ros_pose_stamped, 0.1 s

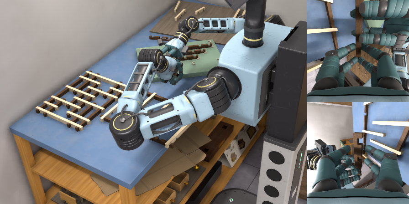R 410 -4 969, -1 89 -45, 0 -45 -89, 31, tips 19 -24 131, 19 24 131, -19 24 131, -19 -23 131. L 348 5 969, 0 -71 -71, 0 -71 71, 6, tips 19 12 130, 19 -10 130, -19 -6 130, -19 5 130. Base. Camera -421 1205 1911, 48 -64 -60, -83 -56 -6
right_pose: {position: {x: 0.4101, y: -0.0044, z: 0.9694}, orientation: {x: -0.851, y: 0.000, z: 0.004, w: 0.525}}
right_gripper: {position: 0.0313}
right_thumb: {thumb_x: 0.0186, thumb_y: -0.0236, thumb_z: 0.1307}
right_index: {index_x: 0.0186, index_y: 0.0239, index_z: 0.1310}
right_middle: {middle_x: -0.0186, middle_y: 0.0239, middle_z: 0.1311}
right_ring: {ring_x: -0.0186, ring_y: -0.0235, ring_z: 0.1306}
left_pose: {position: {x: 0.3476, y: 0.0046, z: 0.9694}, orientation: {x: 0.924, y: 0.002, z: 0.001, w: 0.382}}
left_gripper: {position: 0.0062}
left_thumb: {thumb_x: 0.0186, thumb_y: 0.0122, thumb_z: 0.1301}
left_index: {index_x: 0.0186, index_y: -0.0102, index_z: 0.1302}
left_middle: {middle_x: -0.0186, middle_y: -0.0057, middle_z: 0.1300}
left_ring: {ring_x: -0.0186, ring_y: 0.0052, ring_z: 0.1299}
base: {forward: 0.0000, left: 0.0000, turn_left: 0.000}

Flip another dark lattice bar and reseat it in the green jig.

right_pose: {position: {x: 0.4100, y: -0.0047, z: 0.9697}, orientation: {x: -0.844, y: -0.001, z: 0.002, w: 0.536}}
right_gripper: {position: 0.0320}
right_thumb: {thumb_x: 0.0186, thumb_y: -0.0236, thumb_z: 0.1312}
right_index: {index_x: 0.0186, index_y: 0.0247, index_z: 0.1310}
right_middle: {middle_x: -0.0186, middle_y: 0.0246, middle_z: 0.1311}
right_ring: {ring_x: -0.0186, ring_y: -0.0245, ring_z: 0.1306}
left_pose: {position: {x: 0.3477, y: 0.0048, z: 0.9692}, orientation: {x: 0.914, y: 0.003, z: -0.001, w: 0.406}}
left_gripper: {position: 0.0000}
left_thumb: {thumb_x: 0.0186, thumb_y: 0.0000, thumb_z: 0.1246}
left_index: {index_x: 0.0186, index_y: 0.0077, index_z: 0.1216}
left_middle: {middle_x: -0.0186, middle_y: 0.0102, middle_z: 0.1214}
left_ring: {ring_x: -0.0186, ring_y: -0.0102, ring_z: 0.1214}
base: {forward: 0.0000, left: 0.0001, turn_left: 0.000}
